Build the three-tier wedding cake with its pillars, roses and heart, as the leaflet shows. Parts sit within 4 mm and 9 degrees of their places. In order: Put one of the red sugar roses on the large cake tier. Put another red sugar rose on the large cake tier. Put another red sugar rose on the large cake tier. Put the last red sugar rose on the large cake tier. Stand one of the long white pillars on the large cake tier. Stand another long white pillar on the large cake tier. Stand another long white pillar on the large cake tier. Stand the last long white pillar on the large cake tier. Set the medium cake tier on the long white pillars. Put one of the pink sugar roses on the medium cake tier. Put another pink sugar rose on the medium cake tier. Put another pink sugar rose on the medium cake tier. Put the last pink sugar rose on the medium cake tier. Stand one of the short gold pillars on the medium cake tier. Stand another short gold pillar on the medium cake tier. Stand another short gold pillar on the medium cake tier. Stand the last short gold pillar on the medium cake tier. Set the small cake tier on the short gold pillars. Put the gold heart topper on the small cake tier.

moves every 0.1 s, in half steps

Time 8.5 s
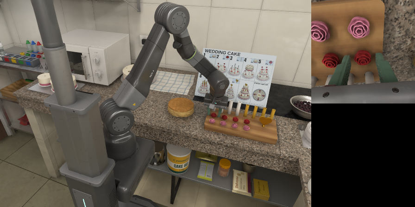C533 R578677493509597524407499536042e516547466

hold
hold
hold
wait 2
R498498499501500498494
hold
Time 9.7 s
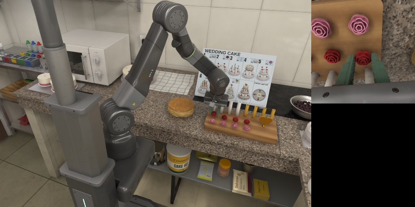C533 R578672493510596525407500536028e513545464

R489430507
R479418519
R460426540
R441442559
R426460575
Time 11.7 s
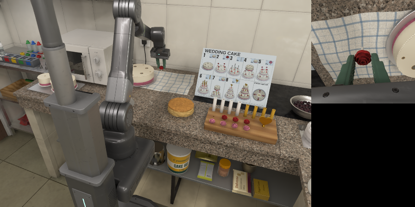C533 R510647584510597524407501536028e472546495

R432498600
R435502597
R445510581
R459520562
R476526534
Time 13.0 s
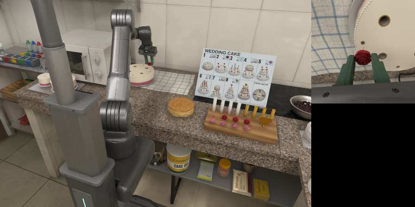C533 R492653611510596525407500536028e465560514

hold
R503498497
hold
hold
hold
R501504503
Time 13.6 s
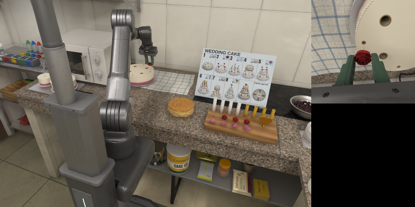C533 R493653610510596524407500536028e465560513

R501510509
R501518509
R501526504
R502526501
R501526498
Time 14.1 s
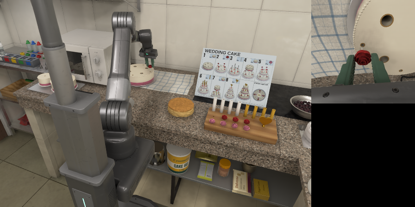C533 R493659613510596524407500536028e466564517

R501524498
R501522498
R501520498
R501518496
R501510498
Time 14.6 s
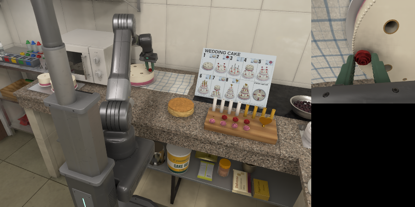C533 R493666612510596524407500536028e466566519

hold
hold
hold
R499498496500500500515
hold
R501498498
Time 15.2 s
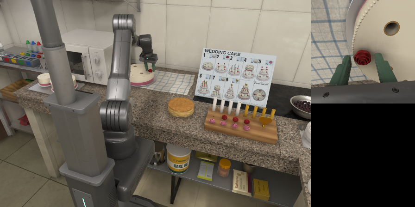C533 R493666612510596524407500536043e466566519

hold
R501490498
R501472498
R505454491
R514440477
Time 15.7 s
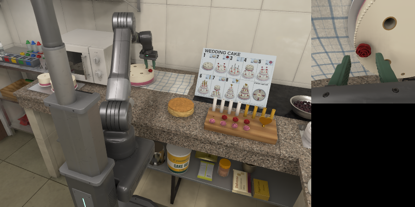C533 R494659611510597524407500536043e466564517

R532444453502500501500
R552464422
R565482403503500499500
R569492396503500499500
R570496394504500499500
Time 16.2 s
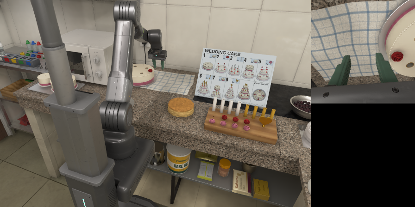C533 R509652588510596527407500536043e472550501

R570496394505500497500
R570494394505500497500
R571494395505500497500
R571496395505500497500
R569496396506500496500
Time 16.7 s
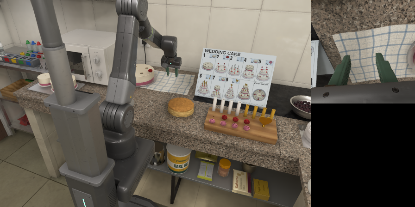C533 R529651559512594533407499536043e479540482

R569496396508500496500
R569494396507500498500
R571494397505500497500
R569496396506500496500
R570496394508502496500
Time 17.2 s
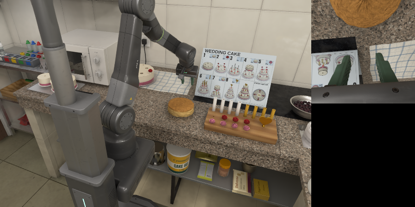C533 R546650533514591539406500535043e484535467

R570494394507502498500
R569496396505500497500
R569496396505498497500
R569496396503500497500
R569496396503500497500
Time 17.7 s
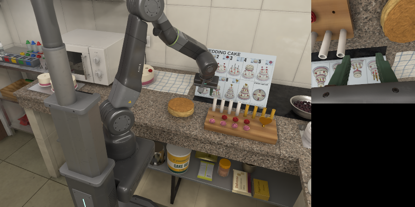C533 R568649501516588545407499536043e492534455

R566496397503500497500
R567496395503500499500
R561502406503500499500
R550514424
R534524448
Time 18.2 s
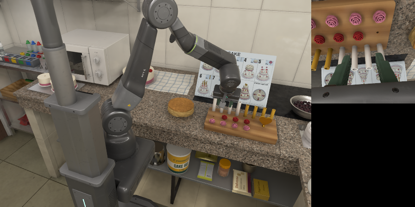C533 R585651476517586547406499535043e504537446

R514526475
R502520492
R498510499
hold
hold
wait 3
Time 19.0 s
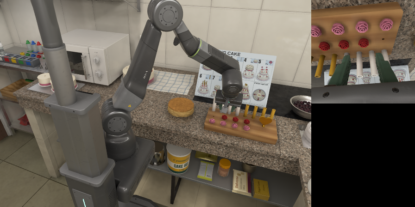C533 R586655474517587547406500535043e508539446

R495498503
hold
hold
hold
R503508511
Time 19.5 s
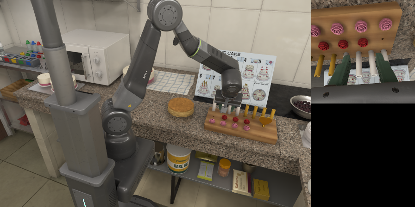C533 R586655474517587547406500535043e508539446

R507518523
R514532542
R518546554
R516560554
R512564540
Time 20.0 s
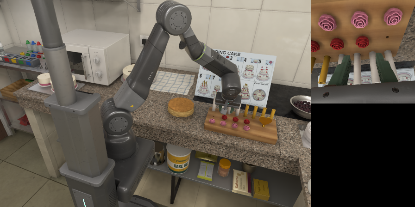C533 R590666486517587547406500535043e517545453

R506558521
R500546506
R497524501
R496506499
hold
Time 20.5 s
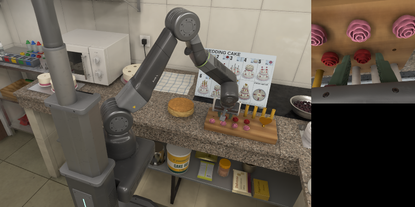C533 R591676489517587547406500535043e524550456

R499498497500500500481
hold
hold
hold
hold
hold
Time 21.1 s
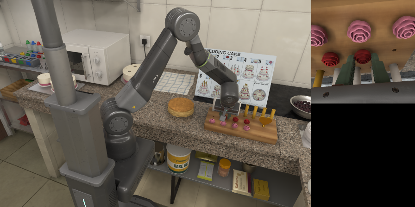C533 R591676489517587547406500535028e524550456

R497490501501500498494
R497480501
R496464499500500500500
R496450499
R494426506
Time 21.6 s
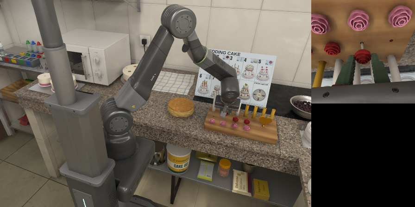C533 R591669489518587547407500535028e519547455

R488408517
R474408536
R464422554
R451438575
R442454589
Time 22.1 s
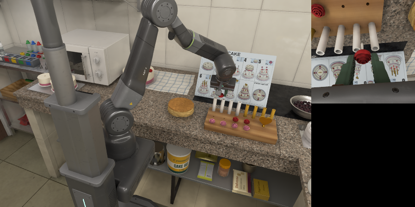C533 R583647501518587547407500536028e502537456

R435470599
R430482606
R428488607
R428494607
R426496607
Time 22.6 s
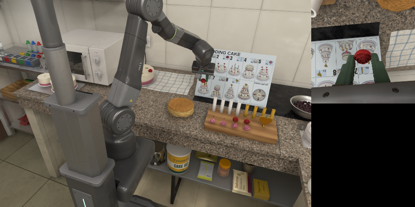C533 R565642530518587546407500536028e490535464

R425498604
R423500603
R423502603
R422504601
R422504601
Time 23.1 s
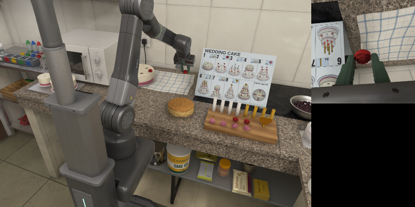C533 R544643559518587546407500536028e483537476

R420506598
R420506598
R420506598
R420506600
R420506598
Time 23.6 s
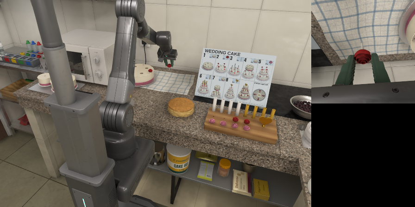C533 R522645588518587546407500536028e476544492

R420508598
R422506599
R422506599
R422506599
R422506599
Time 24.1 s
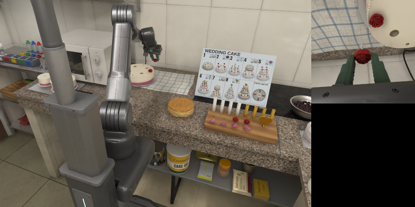C533 R500647617518587546407500536028e467556509

R422506599
R423508595
R434516582
R450524564
R471526537
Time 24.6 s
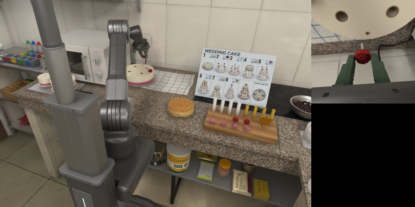C533 R481652641518587546407500536028e457576526

R489524513
R500514500
hold
R501498496
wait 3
R503498497
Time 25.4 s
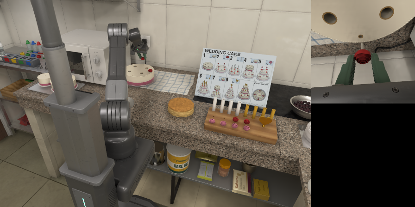C533 R479656643518587547406500535028e457579528

R504496495
R504496495
hold
hold
R501510498
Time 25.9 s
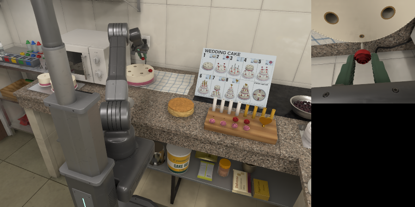C533 R480655643518587547407500535028e457578528

R501524498
R501532498
R501534498
R501532496
R503524497
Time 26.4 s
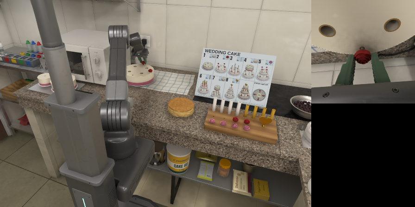C533 R480663643518587547406500535028e457582529

R503512497
R501502498
hold
hold
R501498498500500500515
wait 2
